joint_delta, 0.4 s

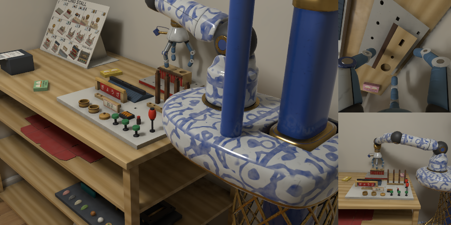R joints 0 76 -68 68 69 77 28, 566 -300 102, 1 2 -100, -2 -100 -2, 93, tips 0 -54 147, 47 27 146, -48 27 147. Torso joints 590. Base. Camera -579 870 647, 64 -63 -43, -70 -72 1

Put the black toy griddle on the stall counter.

R362431454671486501474487t500507500i494496500m505497500 T501
